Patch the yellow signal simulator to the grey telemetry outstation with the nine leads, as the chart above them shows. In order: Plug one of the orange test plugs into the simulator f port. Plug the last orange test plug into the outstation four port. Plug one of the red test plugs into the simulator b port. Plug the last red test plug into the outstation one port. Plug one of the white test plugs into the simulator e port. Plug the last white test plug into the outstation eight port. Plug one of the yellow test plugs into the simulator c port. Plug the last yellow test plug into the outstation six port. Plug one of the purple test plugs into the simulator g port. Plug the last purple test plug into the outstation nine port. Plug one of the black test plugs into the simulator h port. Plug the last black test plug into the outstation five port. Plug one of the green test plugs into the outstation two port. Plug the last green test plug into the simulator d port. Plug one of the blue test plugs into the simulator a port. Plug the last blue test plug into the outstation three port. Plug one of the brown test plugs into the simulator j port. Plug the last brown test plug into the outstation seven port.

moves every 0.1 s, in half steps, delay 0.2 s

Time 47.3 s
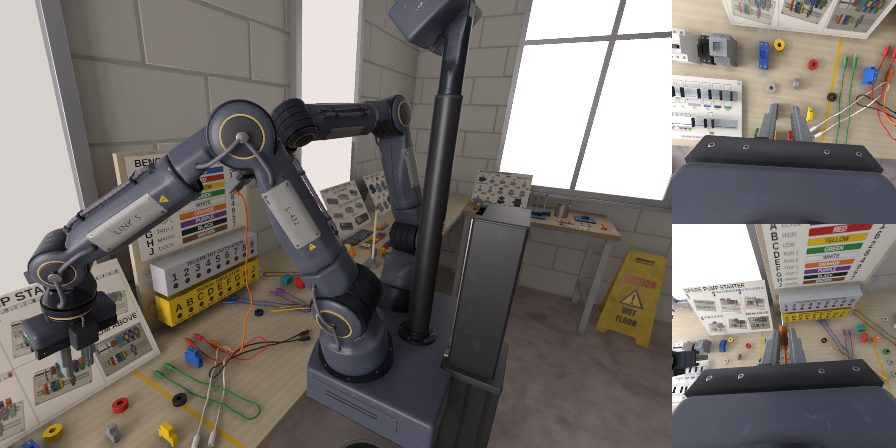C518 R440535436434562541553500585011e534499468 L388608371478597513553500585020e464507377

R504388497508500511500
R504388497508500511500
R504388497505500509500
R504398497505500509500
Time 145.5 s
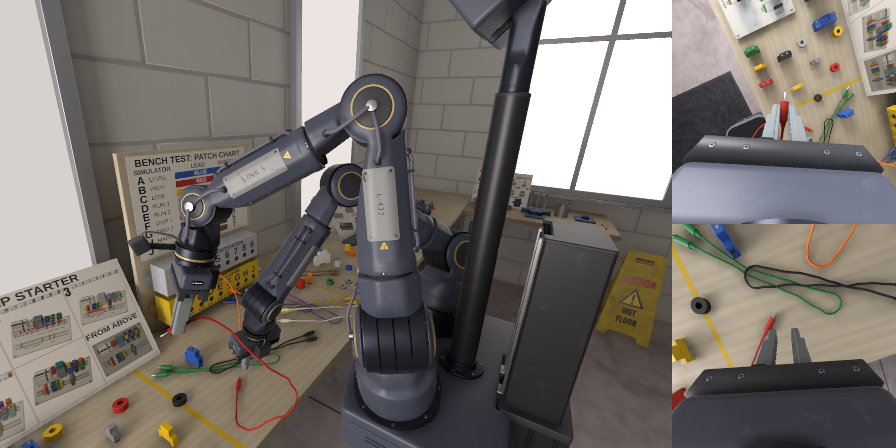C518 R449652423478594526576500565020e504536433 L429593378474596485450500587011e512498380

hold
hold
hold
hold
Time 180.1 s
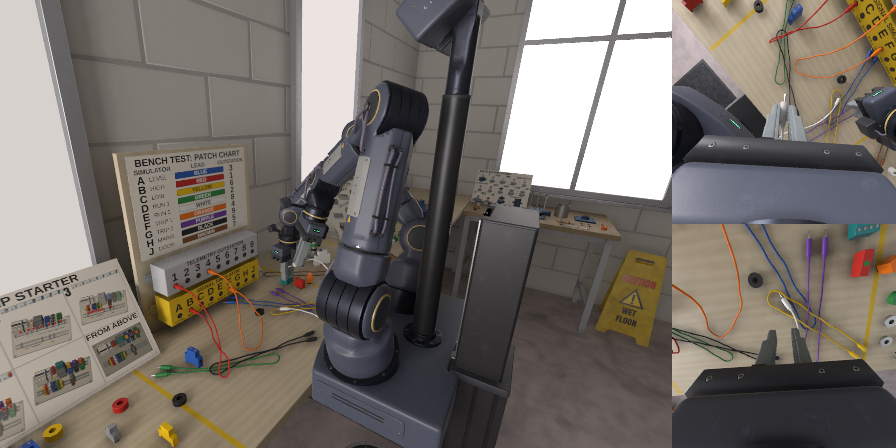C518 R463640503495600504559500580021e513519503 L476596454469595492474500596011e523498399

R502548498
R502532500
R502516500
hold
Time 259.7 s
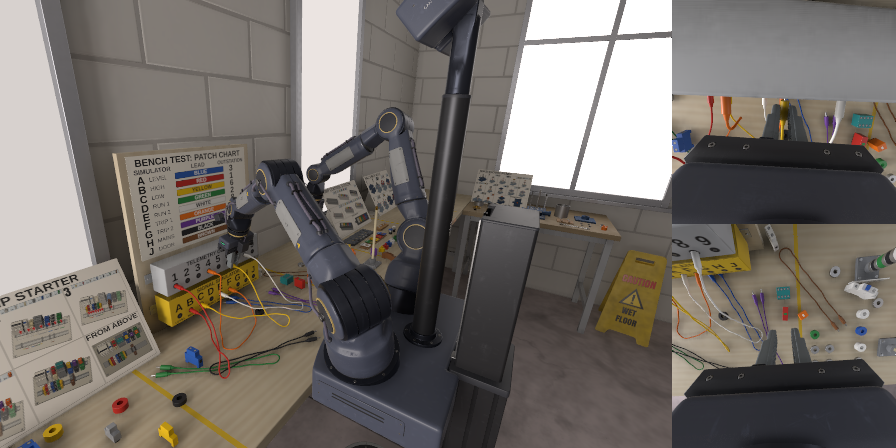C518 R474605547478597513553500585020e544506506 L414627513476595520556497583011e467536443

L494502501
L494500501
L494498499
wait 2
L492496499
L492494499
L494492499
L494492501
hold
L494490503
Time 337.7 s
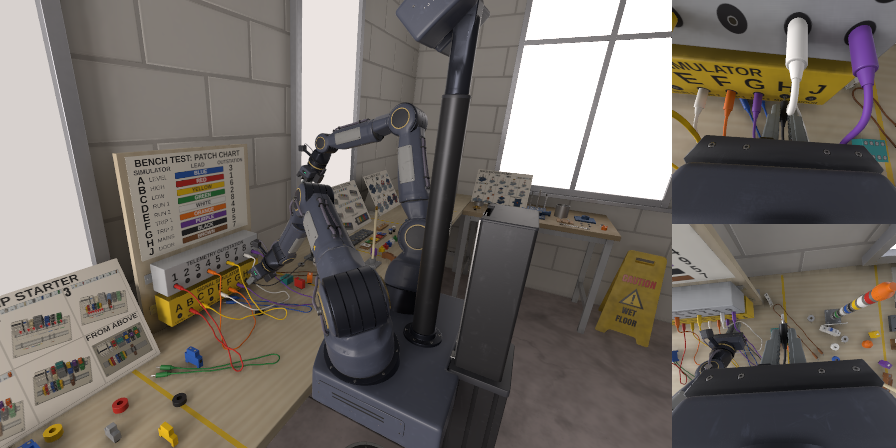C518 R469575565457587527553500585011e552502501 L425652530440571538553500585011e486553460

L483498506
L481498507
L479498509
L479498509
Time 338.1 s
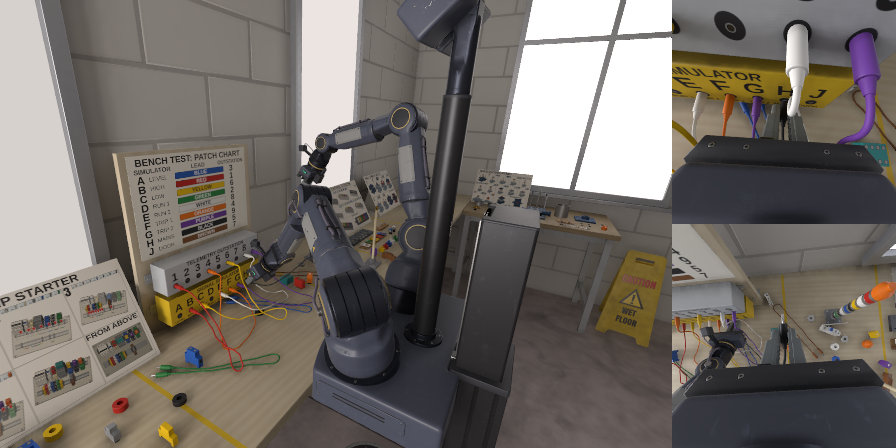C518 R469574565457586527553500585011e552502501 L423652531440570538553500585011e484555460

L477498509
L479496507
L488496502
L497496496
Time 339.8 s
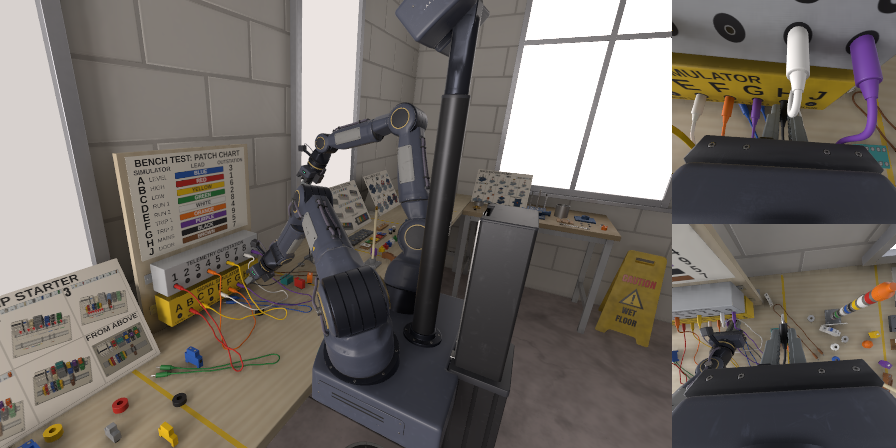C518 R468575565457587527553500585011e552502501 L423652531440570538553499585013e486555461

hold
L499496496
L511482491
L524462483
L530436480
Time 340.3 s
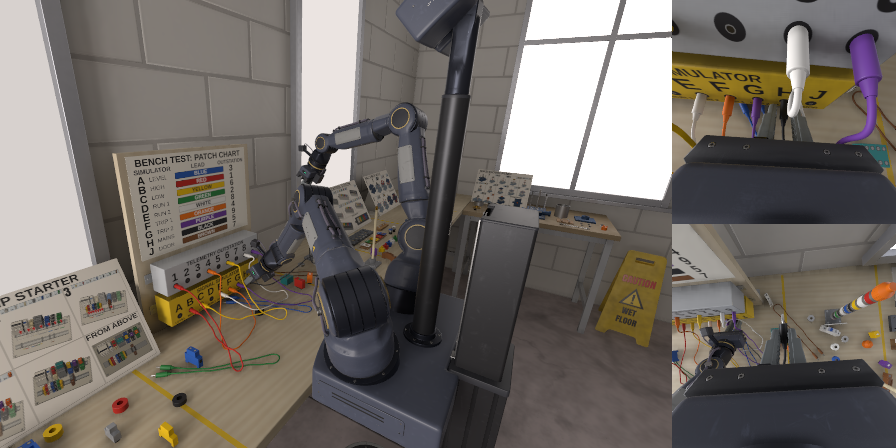C518 R468575565457587527553500585011e552502501 L423651531440570538553500585020e487553460

L532414480
L526402482
R499498496 L518396484
R489504479 L512398480498500498500
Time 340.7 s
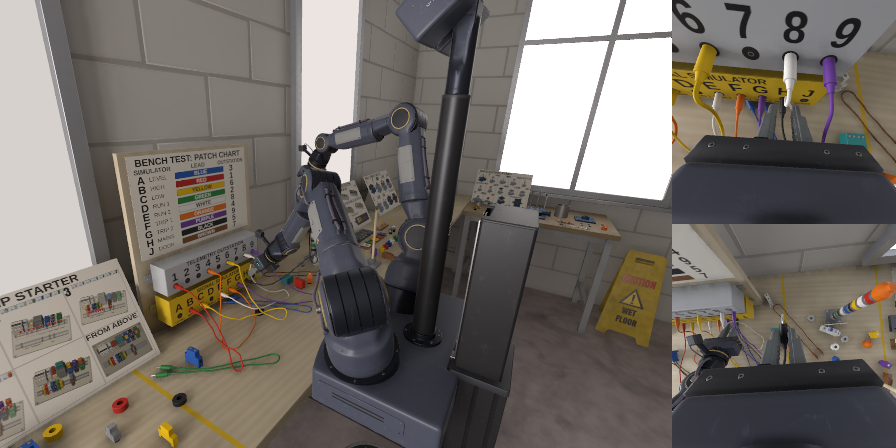C518 R469575565457587526553500585011e552502501 L430636527440570539553499585020e491537454

R474510457500500498500 L507398473497500496500
R459516435497498496500 L496418450495498493500
R449522420497498496500 L484440425495498491500
R444524412497500496500 L474466409492500489500e451452422
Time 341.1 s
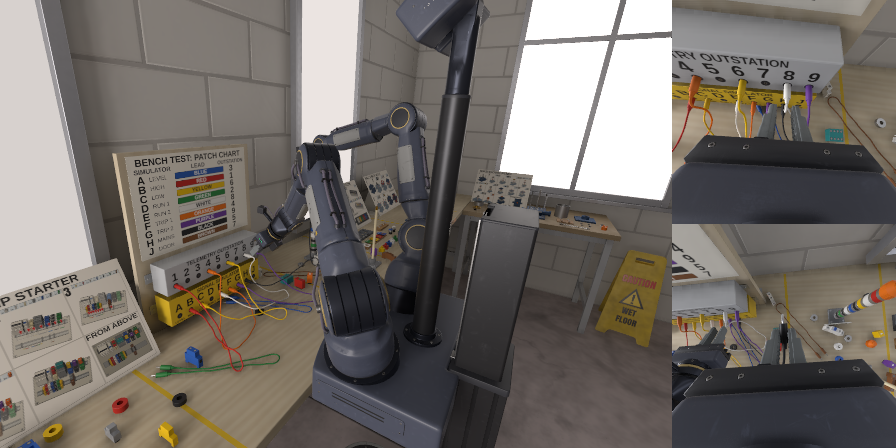C518 R463577557459587525553500585011e550502500 L431612520442573537553499585020e486521440

R444524409497500496500 L471484401490500485500
R442526409497500494500 L468494395490500485500
R442526409497500494500 L470498395490500485500
R444524410497500496500 L471498399492500485500
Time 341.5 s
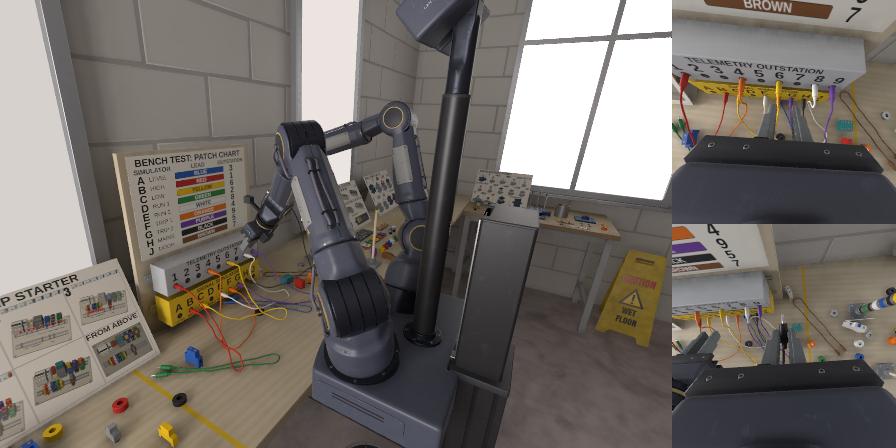C518 R452582540461589524553500585011e540502495 L426607502448579532553500585020e476512423

R444526409497500496500 L468496395490500485500
R444526412497498496500 L470496397490500485500
R444526412497498496500 L471496399490498485500
R444528410497500496500 L470494397490498485500
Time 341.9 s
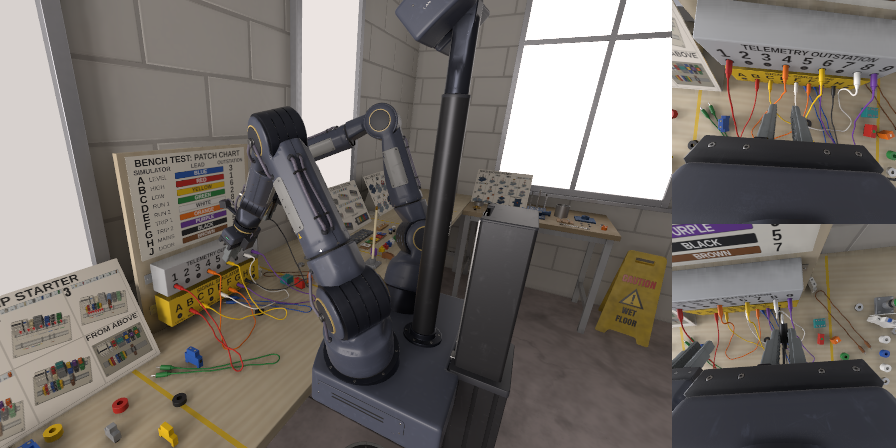C518 R437589519465591522552499585011e528504488 L418607477459587526553500585020e468508405

R445530416497500496500 L471494399490500485500
R443548431 L470496397490500485500
R443568451498500498500 L471496401490500485500
R453582482 L477496416492500487500
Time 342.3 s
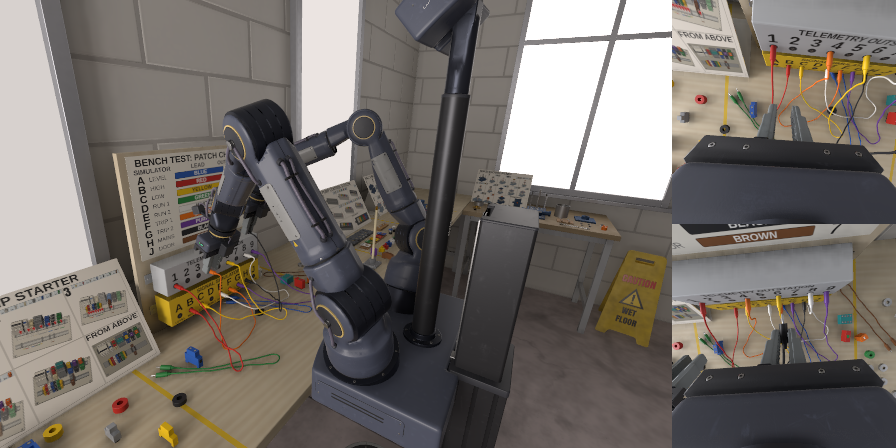C518 R426596502468592521552499585011e514510480 L412606457468592520553500585020e465507388

R465592507498500500500 L481494428492500489500
R476586515 L485496446495500493500
R486576514 L491496463496500497500
R491556509 L497496480498500498500
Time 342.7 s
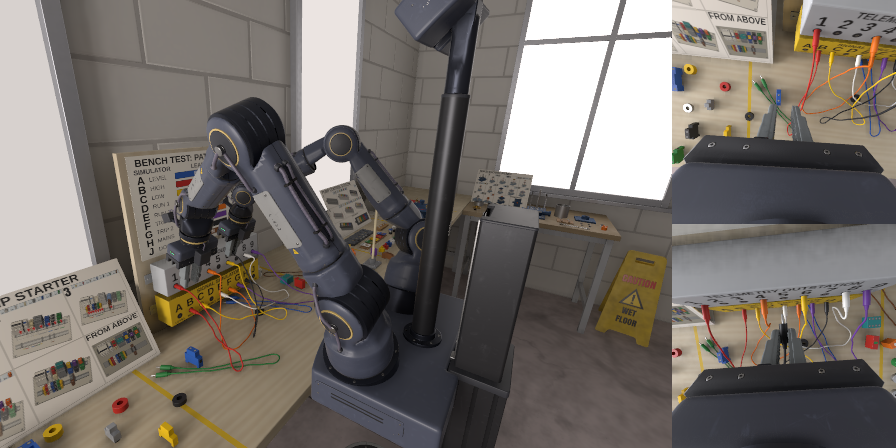C518 R415617500469593520553500585011e501521479 L406605439477596515553499585020e464508380

R497536504 L501498494
R500520502
hold
hold
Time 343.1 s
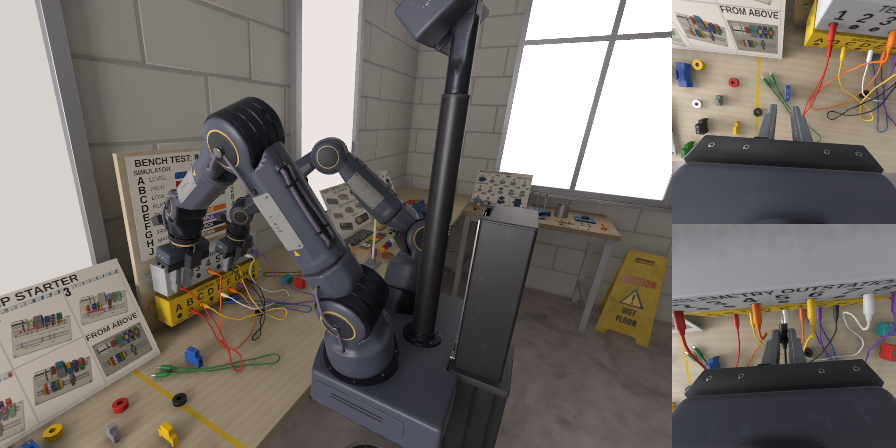C518 R414626501468593520553500585011e496526480 L405605436478597514553500585020e464507378

hold
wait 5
R504498503 L504498503
hold
hold
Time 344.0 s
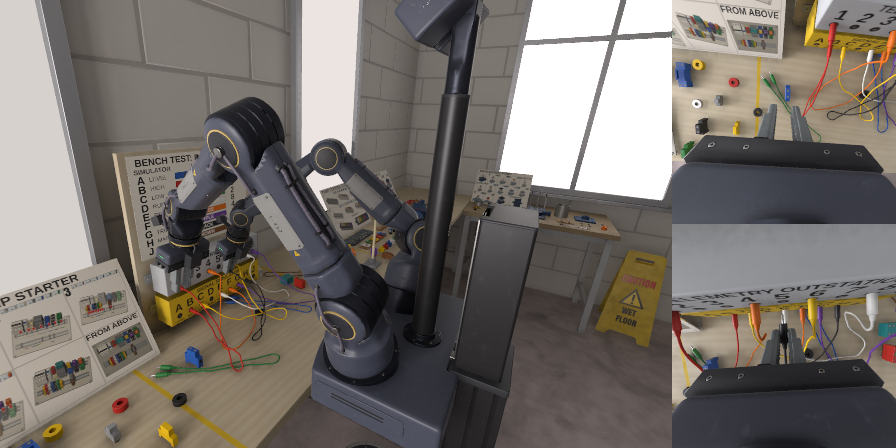C518 R414626501468593520552500585011e496526480 L405605436478597514553500585020e464507379

hold
R497500506
R493500511
R491500511
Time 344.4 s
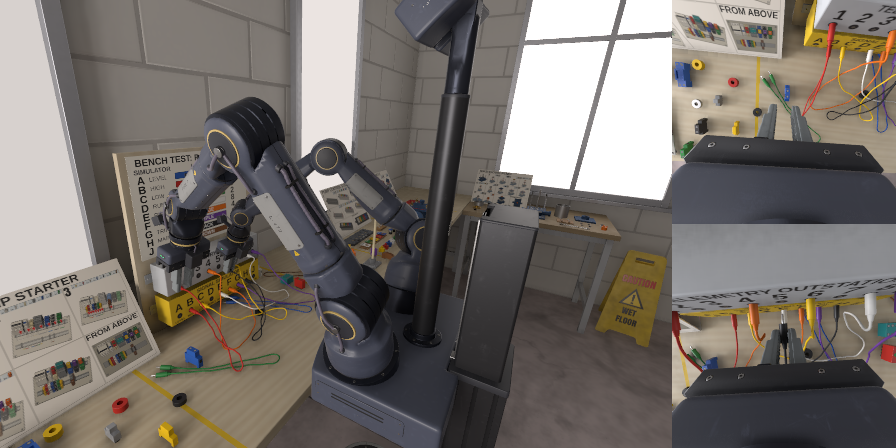C518 R414626501468593520552500585011e496527480 L405605436478597514553500585020e464507379

R491498509
R493498507
R493496507
R495498505
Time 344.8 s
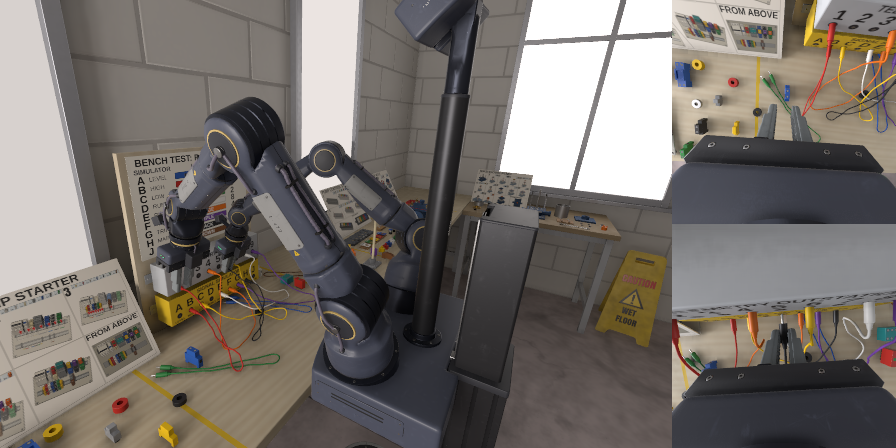C518 R411626504468593520553500585011e495528482 L405605436478597514553500585020e464507379

R493498507
hold
R501500506500502500500
hold
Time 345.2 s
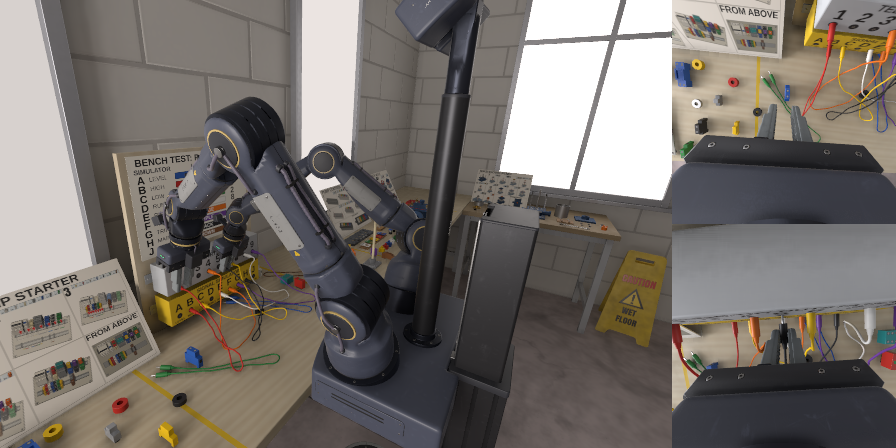C518 R410626504468593519552500585011e494530482 L405605436478597514553500585020e464507379

hold
R497500508
R491500511
R490500513
R486500514
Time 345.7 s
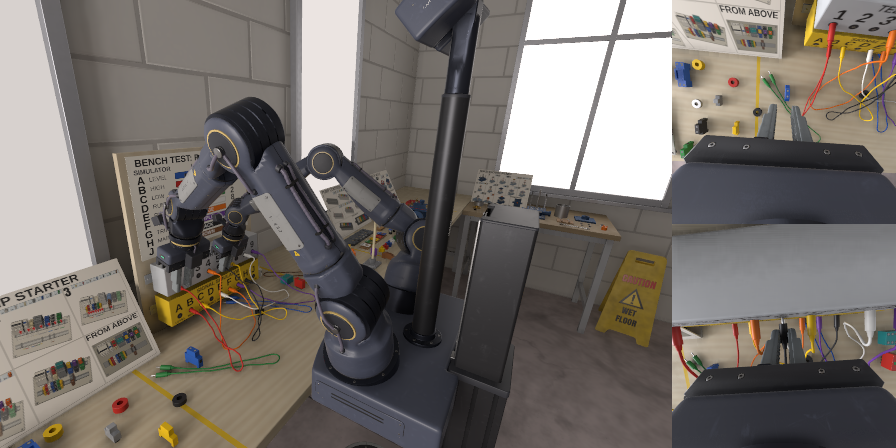C518 R409626505469593519553500585011e493531483 L405605436478597514553500585020e464507379

R482500516
R484500516
hold
hold
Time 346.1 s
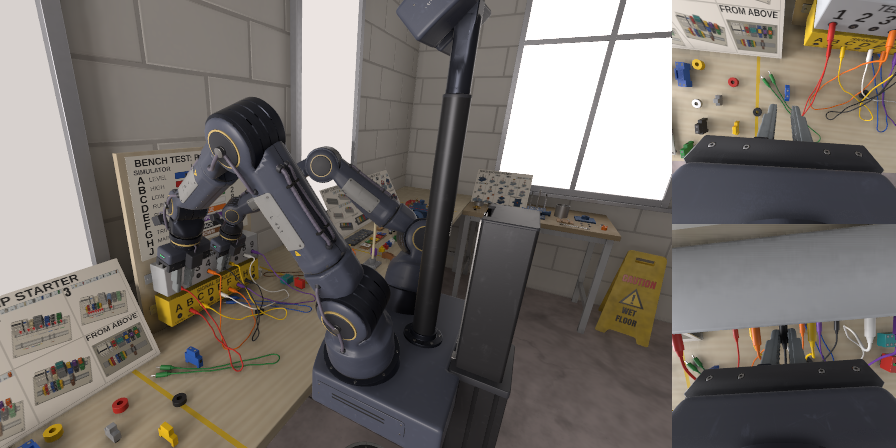C518 R408626505471594518553500585011e492533484 L406605436478596514553500585020e464508379

R495500511
R505500505
R506500503
hold
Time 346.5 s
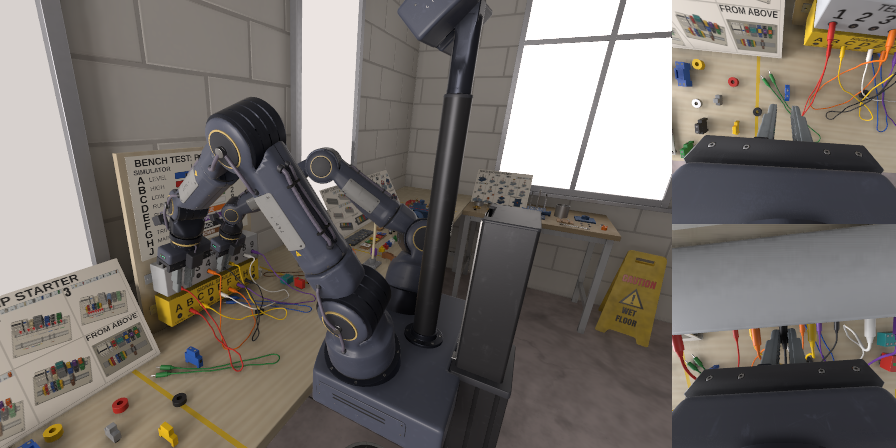C518 R408626505470594519553500585011e493532483 L405605436478597514553500585020e464508379

hold
hold
R504498503500500500510
R504498503500500500509
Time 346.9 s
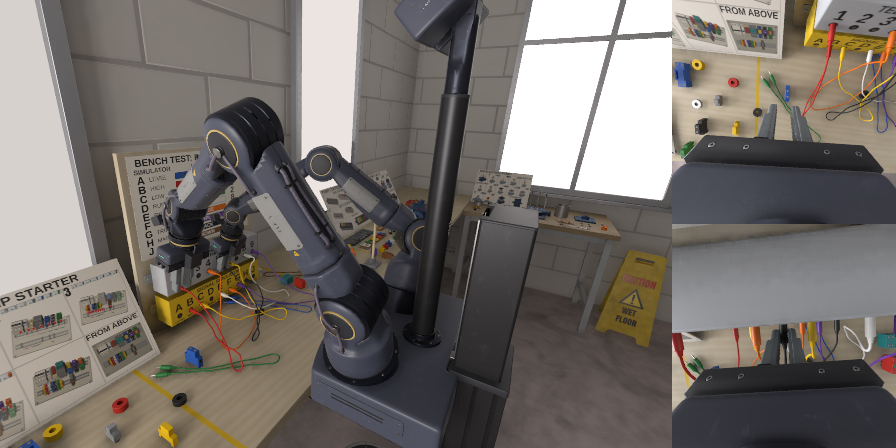C518 R408626505469593519553500585011e493531483 L405605436478597514553500585020e464507379

hold
hold
R504494499 L502498498
R509476493 L501500478
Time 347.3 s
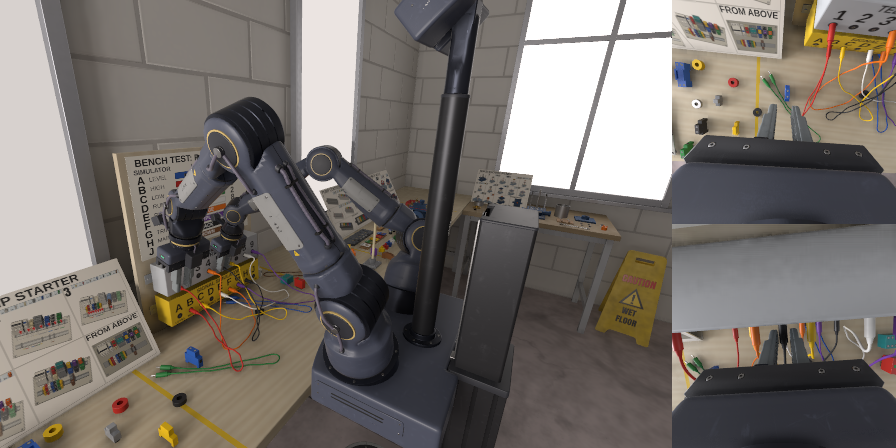C518 R408626506469593519552500585020e493531483 L405605436478597514553500585020e464507379

R519454487 L502500453
R527434476 L501500429
R529426462500496500500 L501502413
R512448436500488500500 L500504405
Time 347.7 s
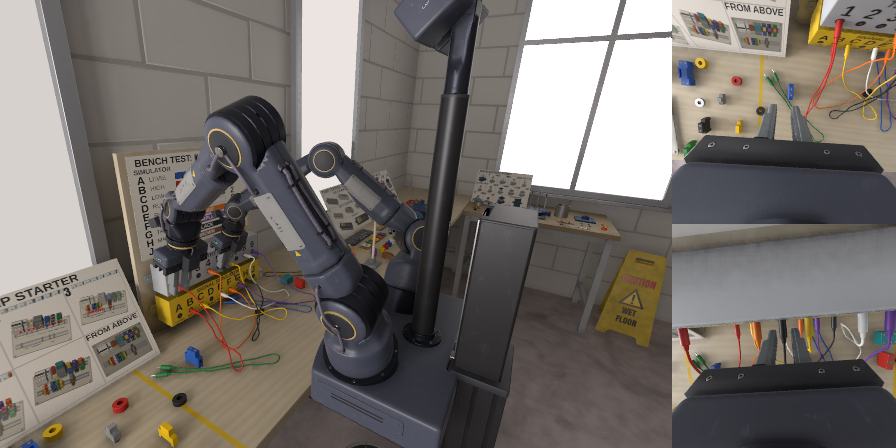C518 R411617503468593519552500585020e498524481 L405606427478597514553500585020e467506374

R491478412500482498500 L499504403498500500500
R475498402500478498500 L498504405
R469504401500478500500 L498502409
R471506401500478498500 L500502423
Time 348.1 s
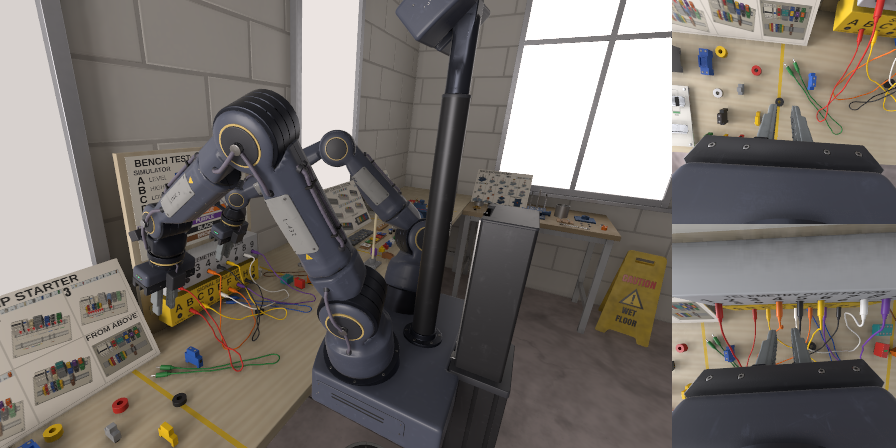C518 R410611485467593515542500591020e500521475 L404607406478597514553500585020e473505365

R471506399500476498500 L502502435
R469506401498476500500 L502500453
R469504403498478500500 L502498469
R469504401500478500500 L502498486
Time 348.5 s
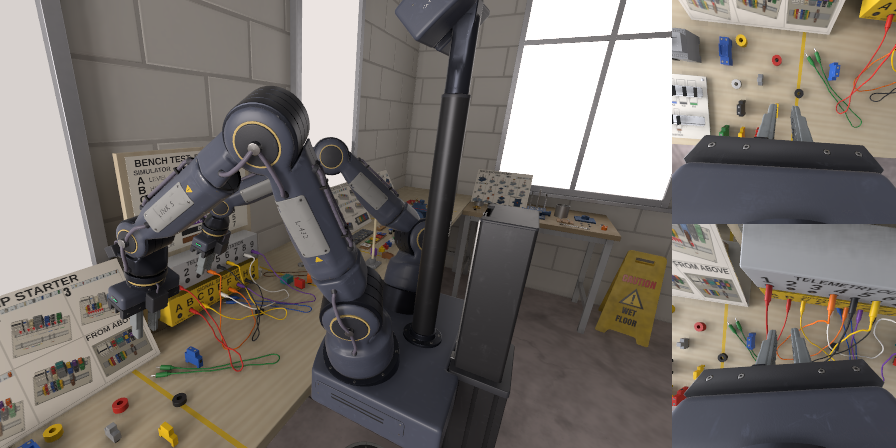C518 R403612466466594510527500596020e495527467 L404607392478597514553500585020e477504361

R471508401500478500500
R474526411500480500500
R476546424500482500500
R485572447498488500500
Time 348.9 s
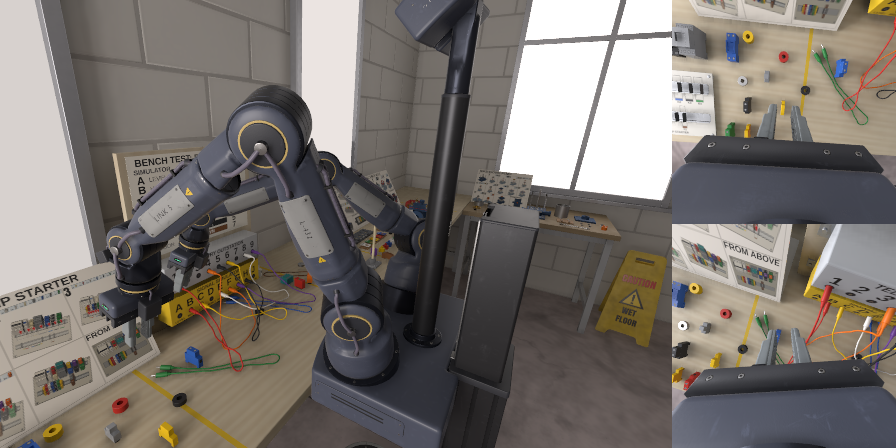C518 R396615442466594504509500600020e489537458 L404607389478597513553500585020e477504361

R495588474498494500500
R499598492
R502594498
R502580502
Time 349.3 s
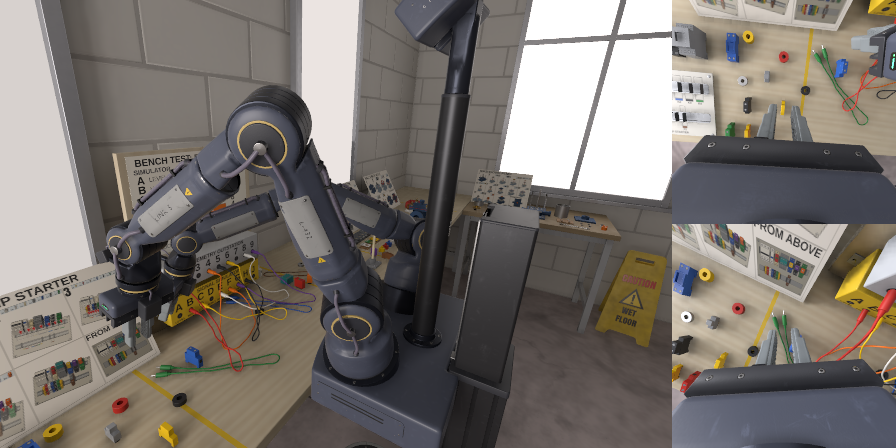C518 R393634434466594501503500600020e483550454 L404607389478597513553500585020e477504361

R502564502
R502546502
R504532501
R504516501
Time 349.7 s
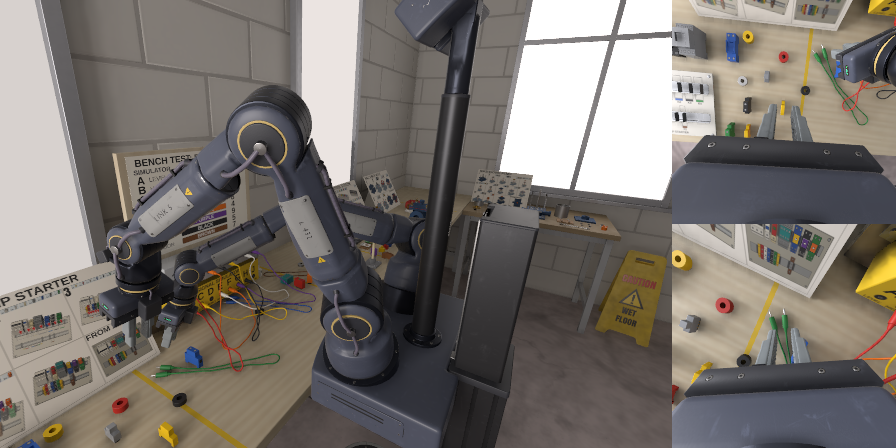C518 R393650435466594501503500600020e480559453 L404607389478597513553500585020e477504361

hold
R502498500
hold
hold
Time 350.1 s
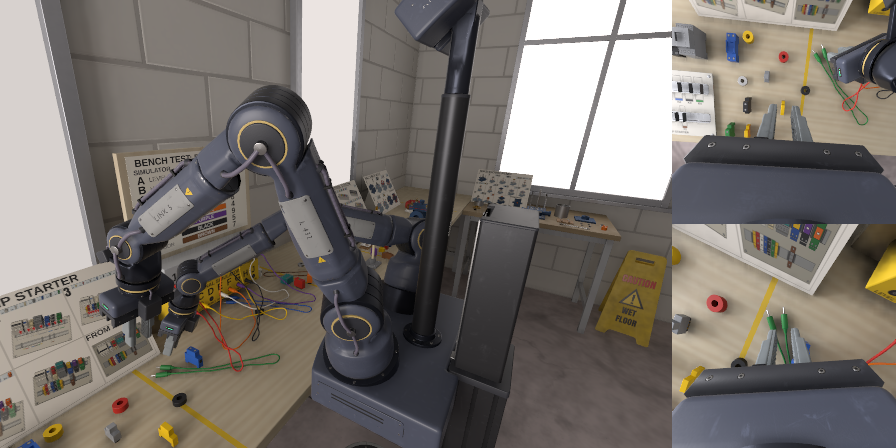C518 R393652435466594501503500600020e480560453 L404607389478597513553500585020e477504361

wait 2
R500514502501500506496
R498530502502500512500
R498538500500500512500
R494532501499500510500
R492530503501500508500
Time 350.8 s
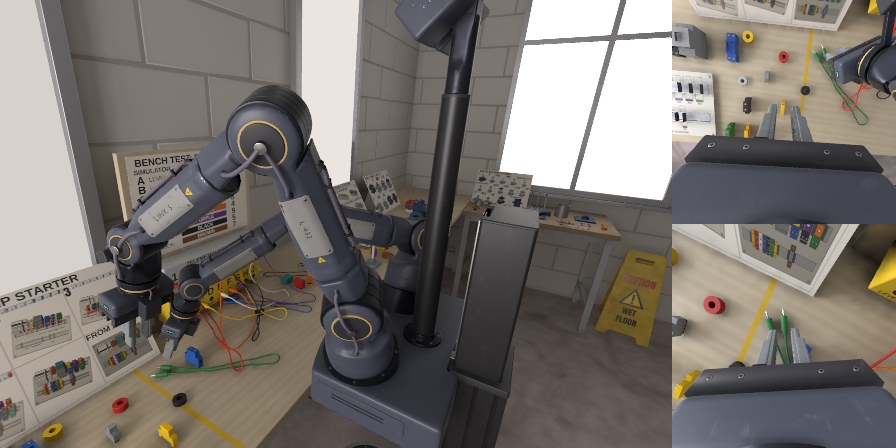C518 R392656435461592501503500600016e480562452 L404607389478597513553500585020e477504361

R492528501501500506500
R492522501
R492518501
R494516501
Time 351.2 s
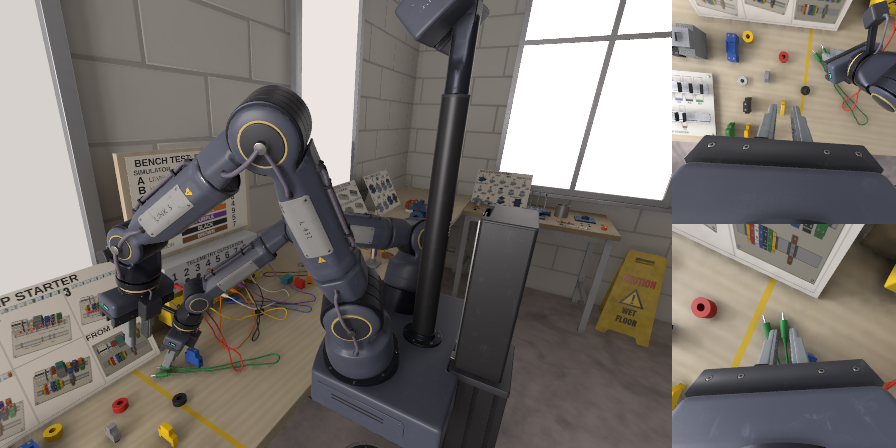C518 R390664435457590502503500600016e479568451 L404607389478597513553500585020e477504361

R498512500
R500506502
hold
hold
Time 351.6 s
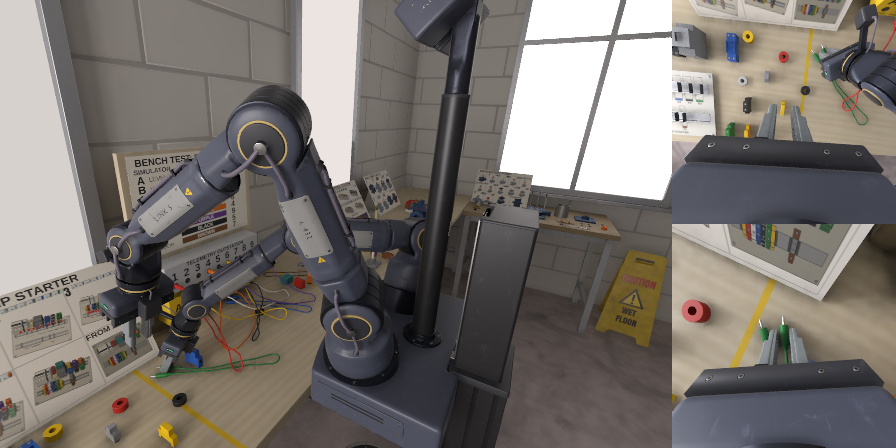C518 R389667435457590502503500600016e479572451 L404607389478597513553500585020e477504361

hold
R502498500500500502484
hold
hold
